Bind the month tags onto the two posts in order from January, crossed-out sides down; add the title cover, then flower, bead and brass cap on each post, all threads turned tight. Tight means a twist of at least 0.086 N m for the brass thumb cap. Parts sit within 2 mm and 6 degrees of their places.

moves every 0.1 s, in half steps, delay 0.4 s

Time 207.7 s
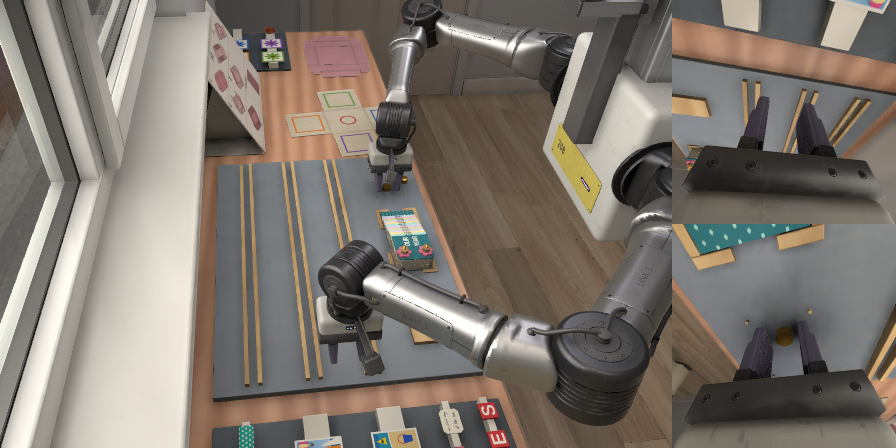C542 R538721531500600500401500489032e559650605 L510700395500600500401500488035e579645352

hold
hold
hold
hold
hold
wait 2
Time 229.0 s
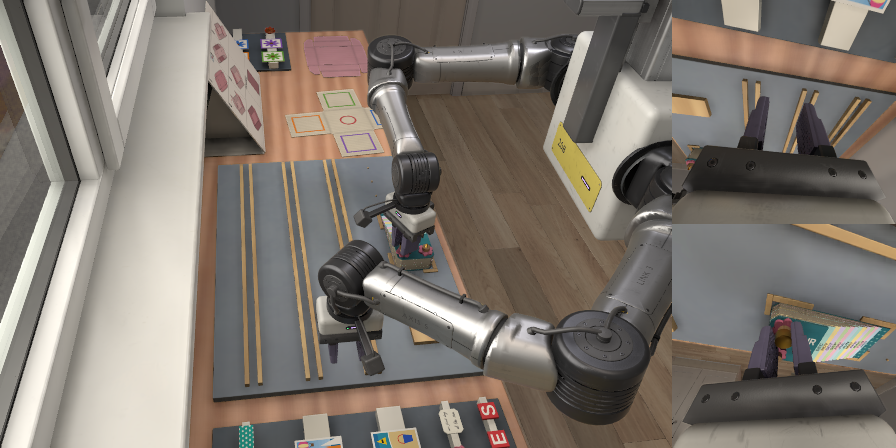C542 R541709467500600500467500594019e535651548 L510700395500600500401500488035e579645352

R500500500500618500500
R500500500500606500500
R500500500500588500500e502504499
R500500500500552500500
R500500500500520500500
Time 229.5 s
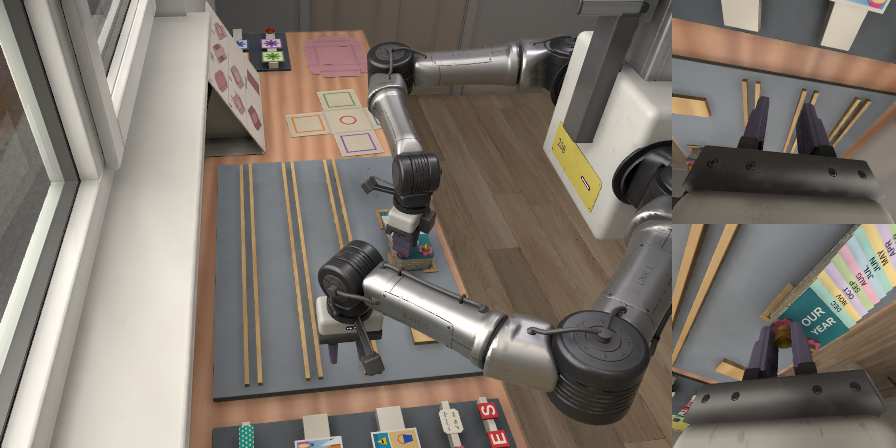C542 R541709467500600500568500574019e536655548 L510700395500600500401500488035e579645352

hold
hold
R500500500500500500510
hold
hold
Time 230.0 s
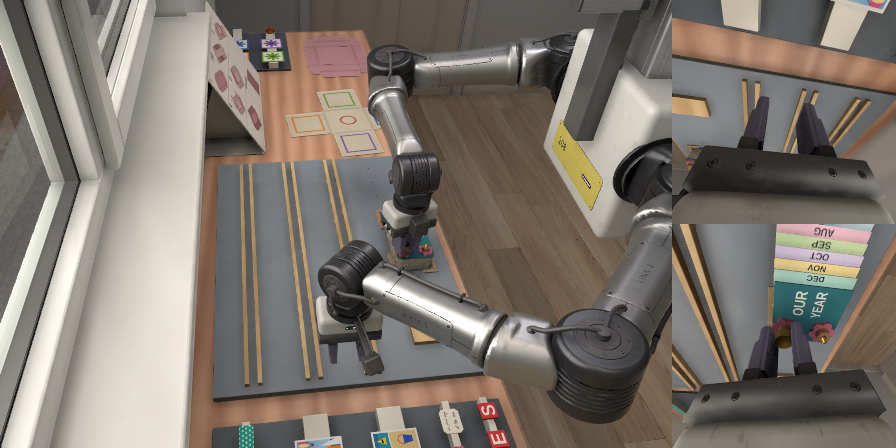C542 R541709467500600500592501540019e536656548 L510700395500600500401500488035e579644352

hold
R500500500500494500500
R500500500500466500500
R500500500500432500500
R500500500500404500500
R500500500500388500500
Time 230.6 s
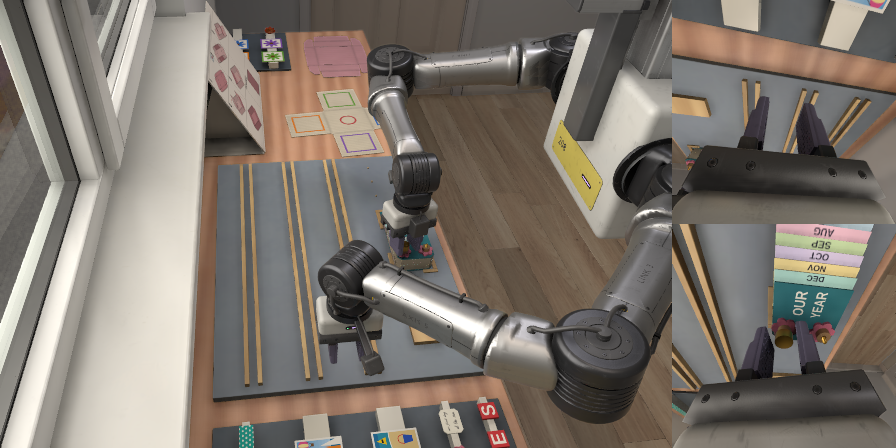C542 R541709467500600500592501540029e536656548 L510700395500600500401500488035e579644352

R500500500500382500500
R500500500500380500500
R500500500500380500500
R500500500500380500500e499484498
R500500500500380500500
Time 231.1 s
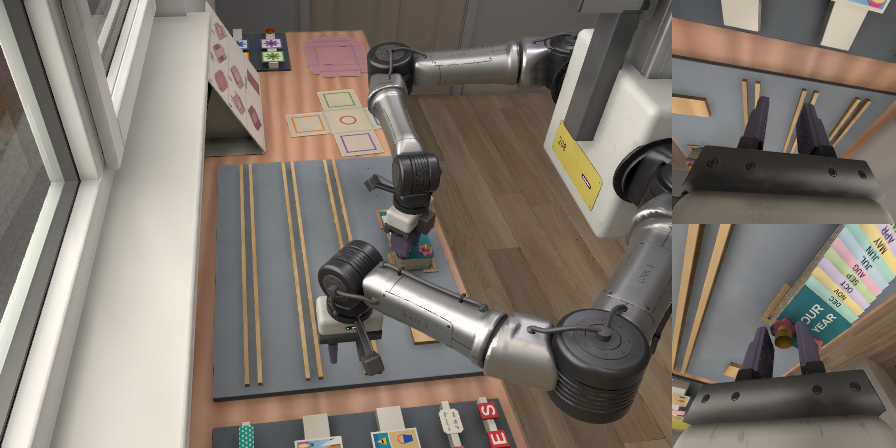C542 R541709467500600500540500592029e535654548 L510700395500600500401500488035e579644352

R500498500500380500500
R500500500500378500500
R500500500500380500500
R500500500500380500500
R500500500500380500500
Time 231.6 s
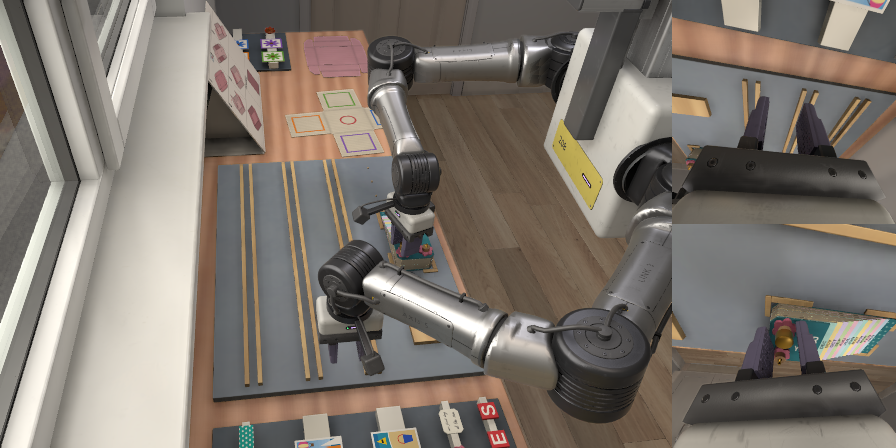C542 R541709467500600500438500579029e535650548 L510700395500600500401500488035e579644352

R500500500500378500500
R500500500500380500500e499484498
R500500500500380500500
R500500500500380500500
R500498500500380500500
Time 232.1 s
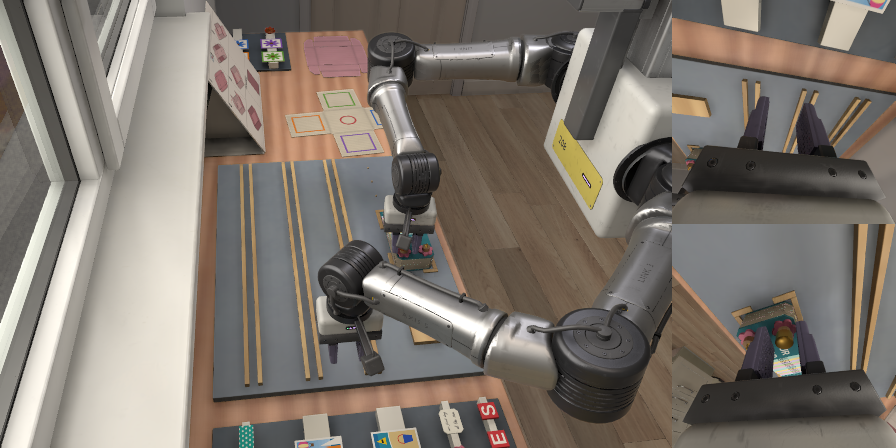C542 R541709467500600500402500482029e535648547 L510700395500600500401500488035e579644352

R500500500500380500500
R500500500500380500500
R500500500502380499500
R500500500502380499500
R500500500500378500500e499488496
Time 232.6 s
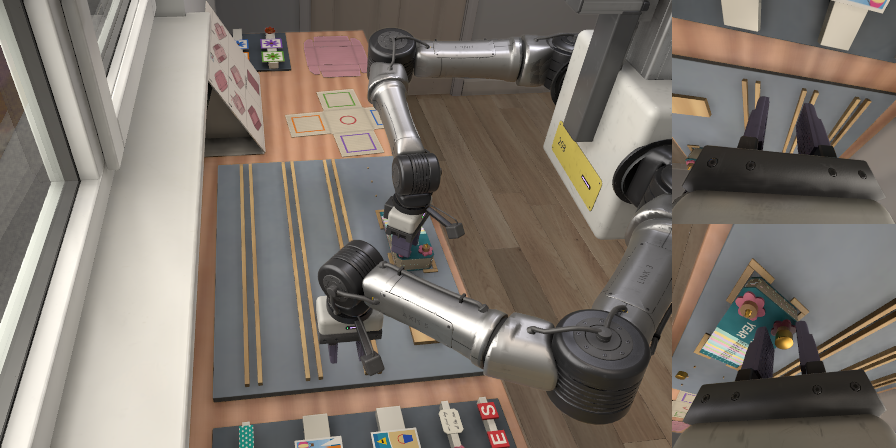C542 R541709467500600500470500404029e535646547 L510700395500600500401500488035e579644352

R500500500500380500500
R500500500500382500500
R500500500500394500500
R500500500500412500500
R500500500500448500500
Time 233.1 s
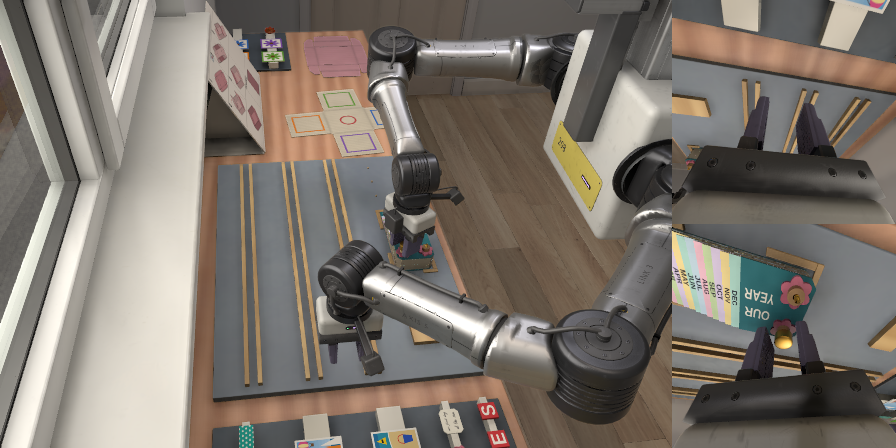C542 R542709467500600500571500430029e535644546 L510700395500600500401500488035e579644352

hold
hold
R500500500500500500500
hold
hold
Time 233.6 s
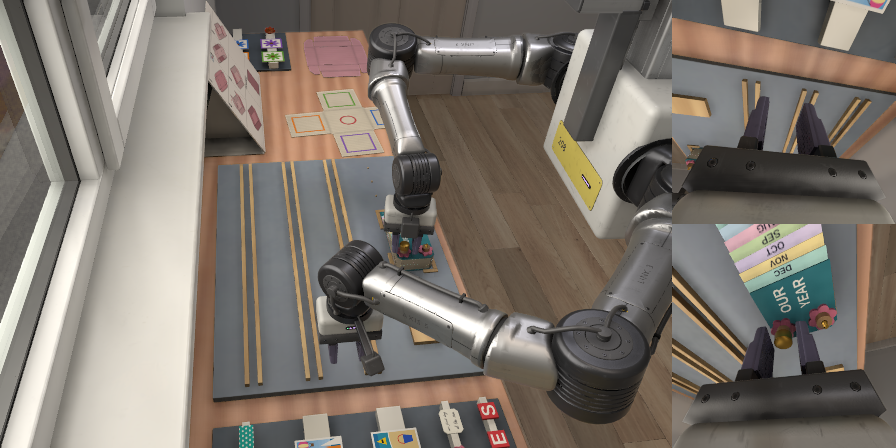C542 R542709467500600500600500495029e535644546 L510700395500600500401500488035e579644352

R500500500500500500483
hold
hold
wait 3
R500500500500506500500
R500500500500534500500
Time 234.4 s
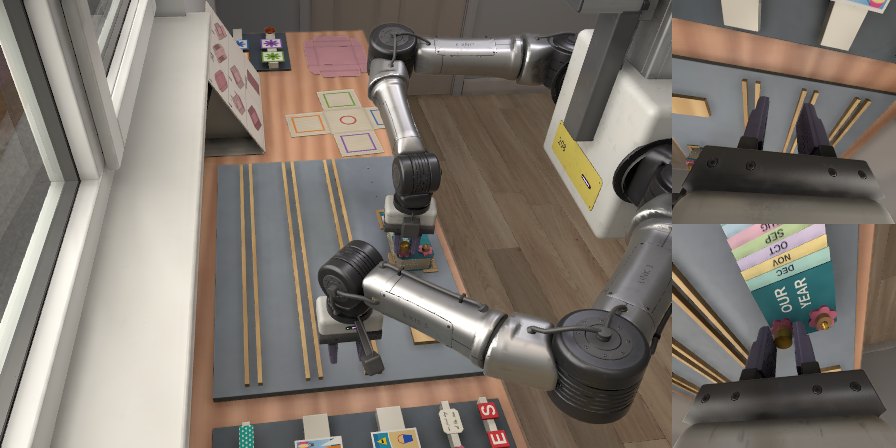C542 R542709467500600500600500495020e535644546 L510700395500600500401500488035e579644352

R500500500500568500504
R500500500500596500500
R500500500500610500500
R500500500500618500500e500502500
R500500500500620500500
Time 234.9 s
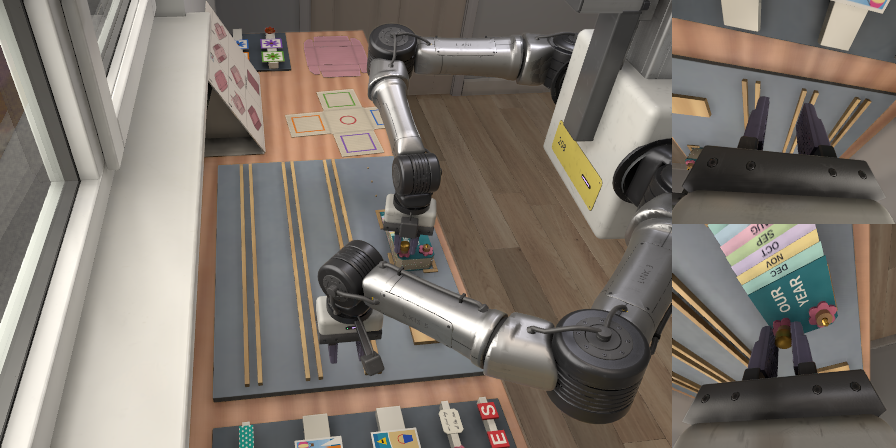C542 R542709467500600500596500472019e535644546 L510700395500600500401500488035e579644352

R500500500500620500500
R500500500500622500500
R500500500500622500500
R500500500500620500500e500500500
R500500500500620500500
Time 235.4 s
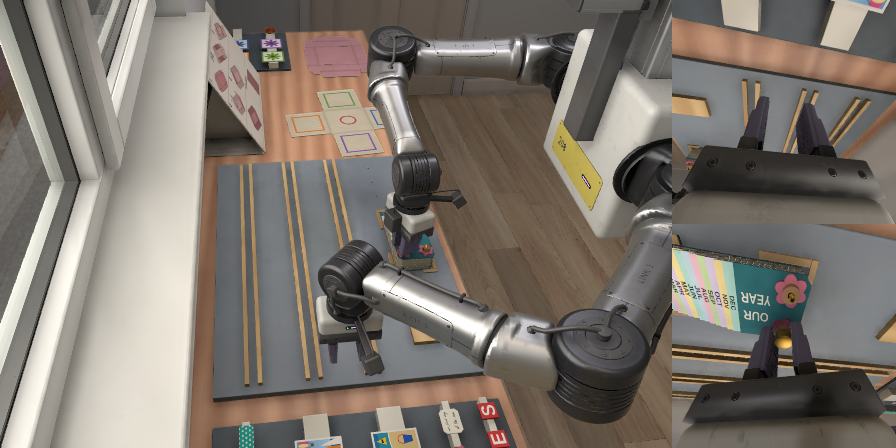C542 R541709467500600500524500403019e535646547 L510700395500600500401500488035e579644352

R500500500500620500500
R500500500500620500500
R500500500500620500500
R500500500500622500500
R500500500500622500500
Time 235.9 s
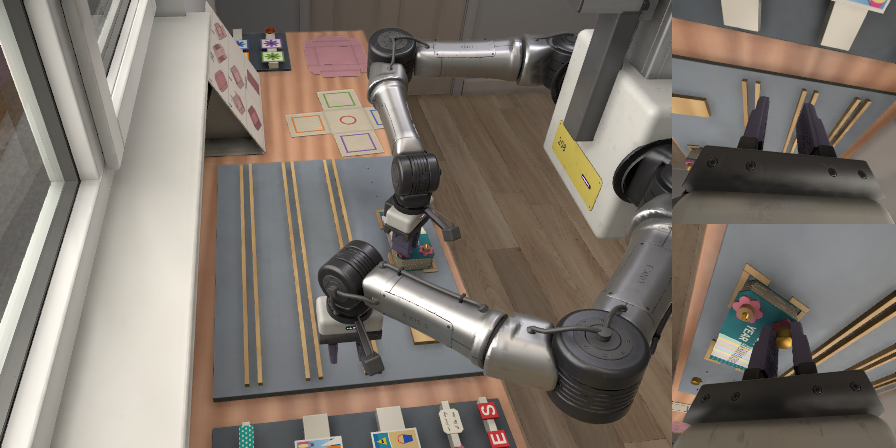C542 R542709467500600500433500426019e535646547 L510700395500600500401500488035e579644352

R500500500500620500500
R500500500500620500500e500502500
R499500498500620500500
R499500498500620500500
R500500500500622500500
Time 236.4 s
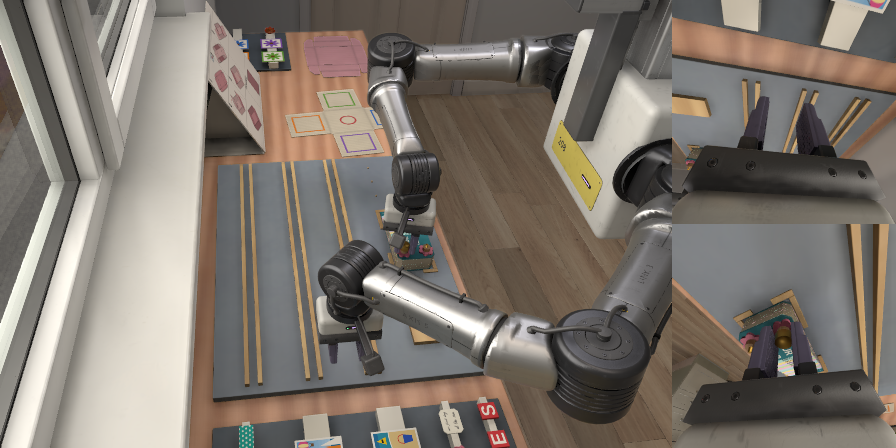C542 R542709467500600500407500536019e535650548 L510700395500600500401500488035e579644352

R500500500500622500500
R500500500500620500500
R500500500500620500500
R500500500500620500500
R500500500500618500500
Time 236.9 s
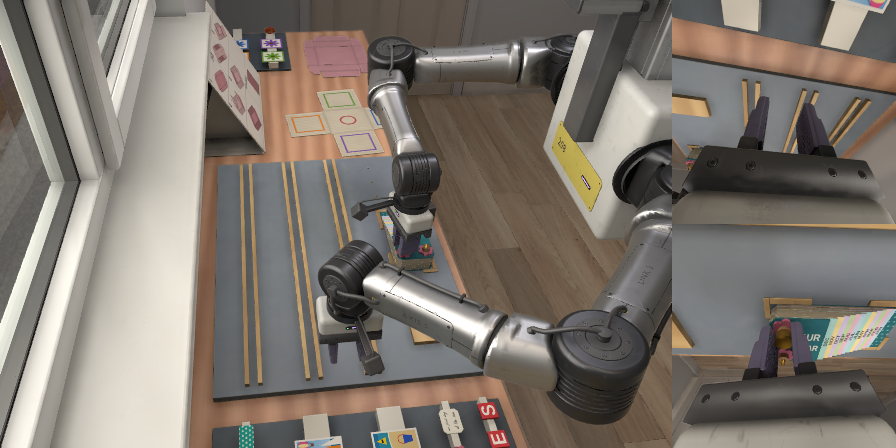C542 R541709467500600500488500599019e535652548 L510700395500600500401500488035e579644352

R500500500500606500500e502508499
R500500500500588500500
R500500500500552500500
hold
hold
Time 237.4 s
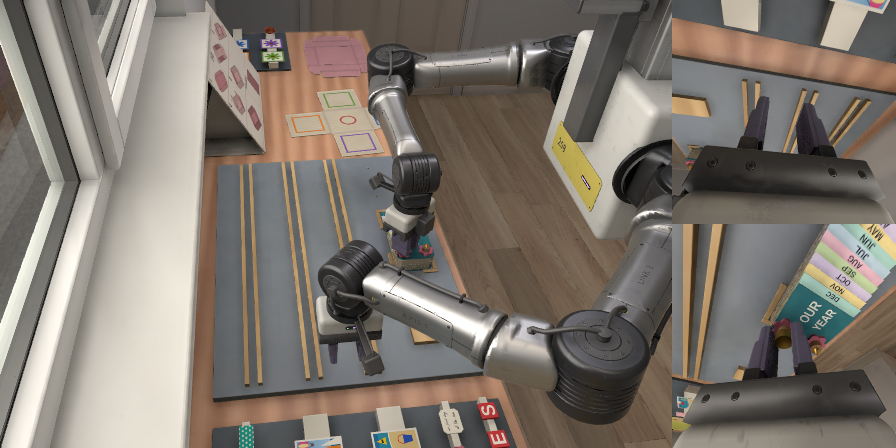C542 R541709467500600500580500560019e536656548 L510700395500600500401500488035e579644352

R500500500500500500500
R500500500500500500510
hold
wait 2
R500500500500494500500
R500500500500466500500
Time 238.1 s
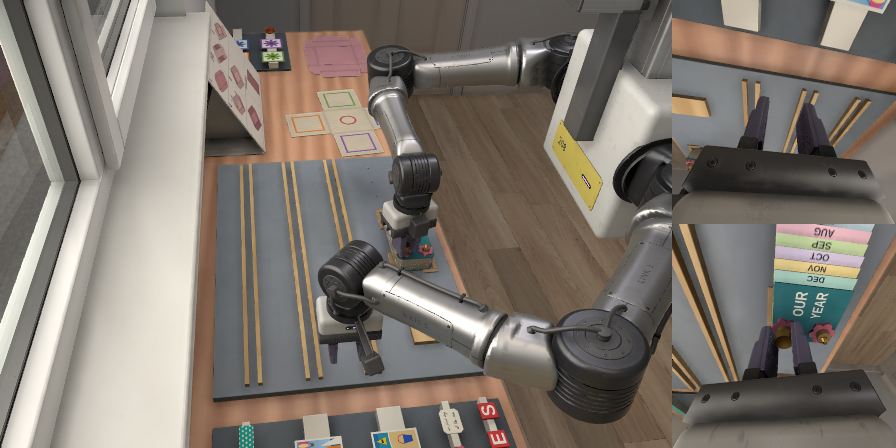C542 R541709467500600500592500540019e536656548 L510700395500600500401500488035e579644352

R500500500500434500500
R500498500500406500500
R500500500500388500500
R500500500500380500500
R500500500500380500500e497478497
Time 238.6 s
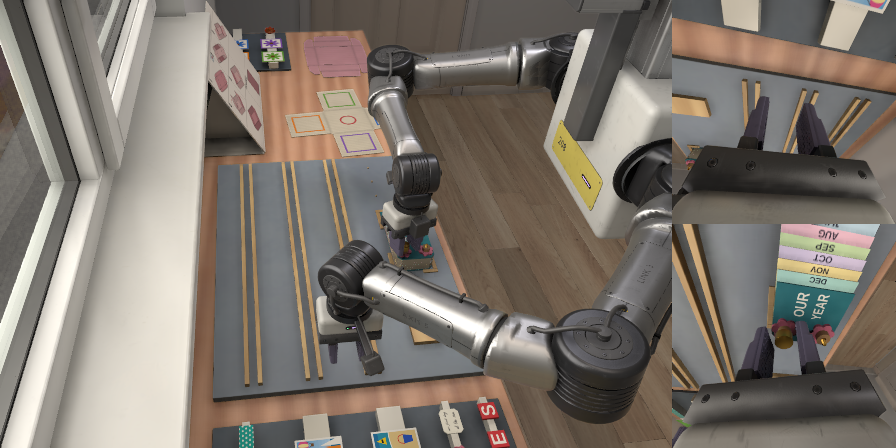C542 R541709467500600500584500554029e536655548 L510700395500600500401500488035e579644352

R500498500500380500500
R500500500500380500500
R500500500500380500500
R500500500500380500500
R500500500500380500500
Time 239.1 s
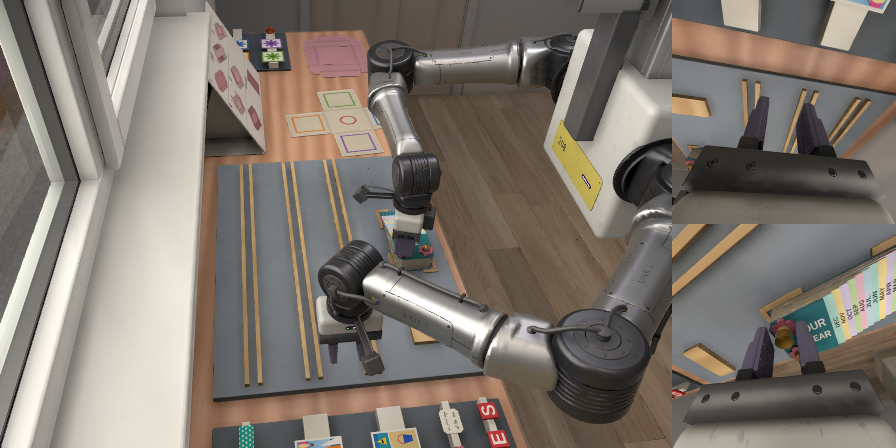C542 R541709467500600500499500600029e535651548 L510700395500600500401500488035e579644352

R500500500500380500500
R500500500500378500500
R500500500500378500500
R500500500500380500500e499484496
R500500500500380500500
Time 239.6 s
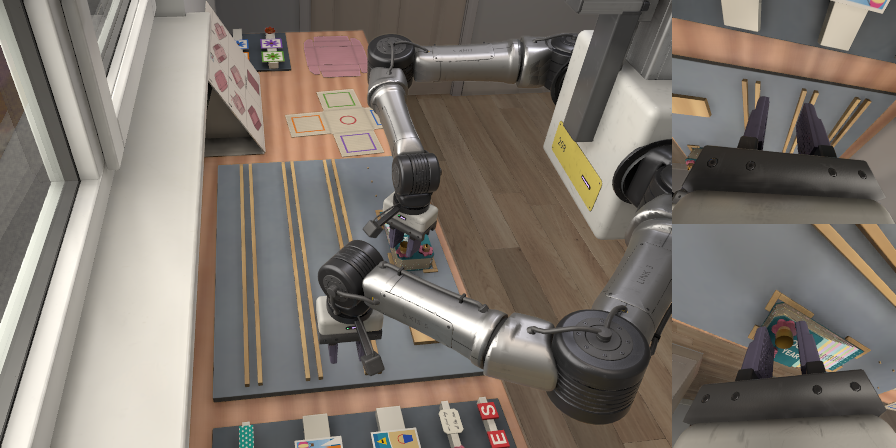C542 R541709467500600500416500555029e535650548 L510700395500600500401500488035e579644352

R500500500500380500500
R500498500502380499500
R498500501502380499500
R498500501500380500500
R500500500500378500500e500490497
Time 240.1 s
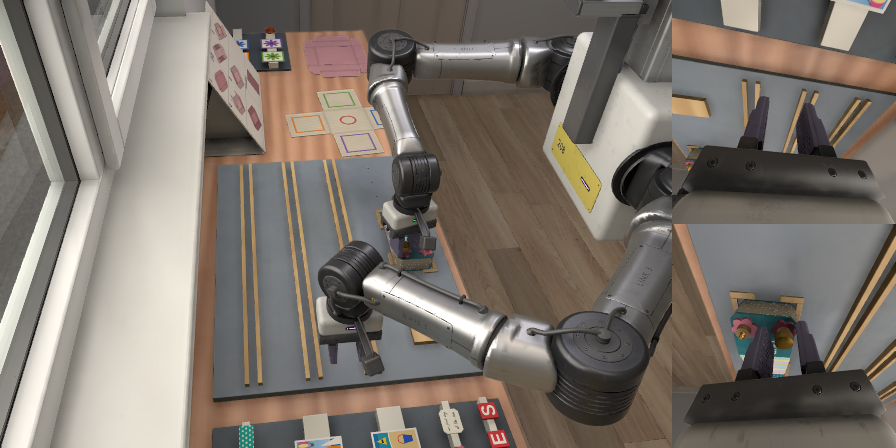C542 R542709467500600500419500442029e535647547 L510700395500600500401500488035e579645352

R500500500500378500500
R500500500500380500500
R500502500500380500500
R500500500500380500500
R500500500500382500500
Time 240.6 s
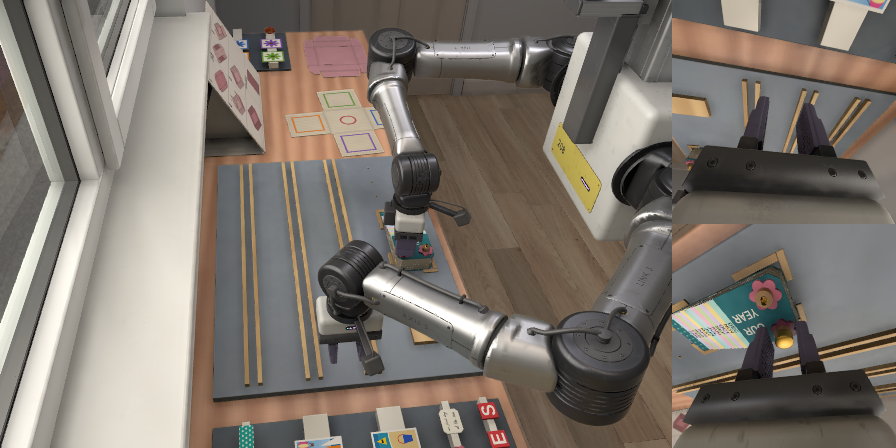C542 R542709467500600501514501401029e535645546 L510699396500600500401500488035e579644352

R500500500500394500500
R500500500500412500500
R500500500500448500500
hold
Re500492497
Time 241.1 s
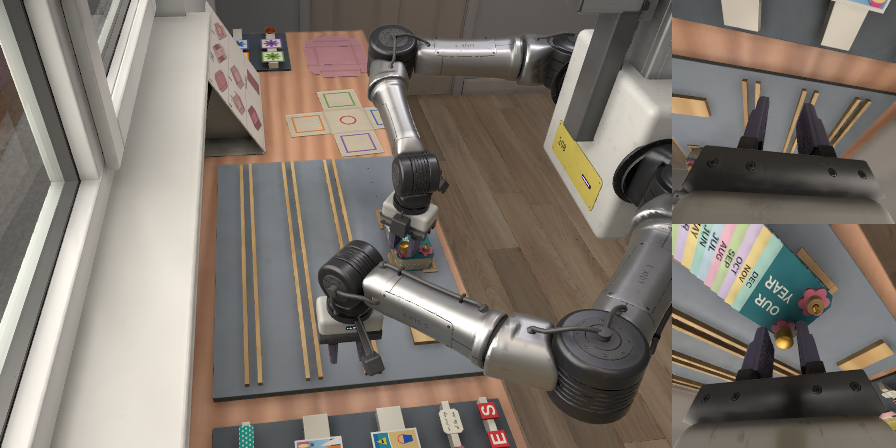C542 R541709467500600500593500464029e535644546 L510700395500600500401500488035e579644352

R500500500500500500500
hold
R500500500500500500480
hold
hold
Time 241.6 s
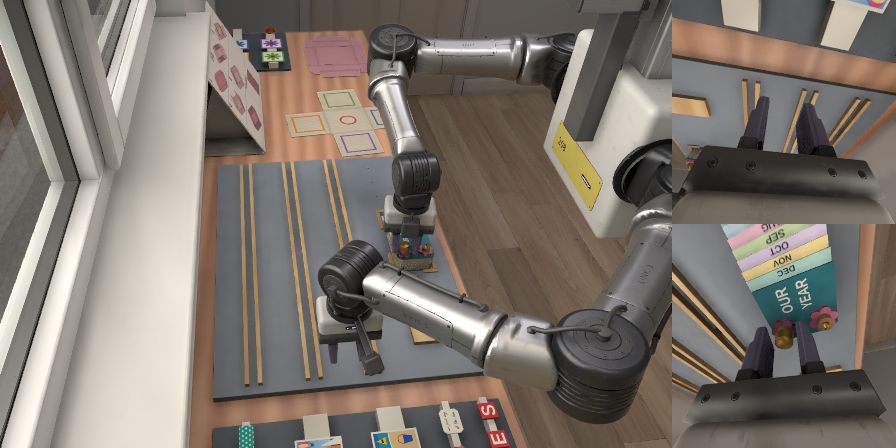C542 R541709467500600500600500495029e535643546 L510700395500600500401500488035e579644352

hold
hold
hold
R500500500500506500500
R500500500500532500500
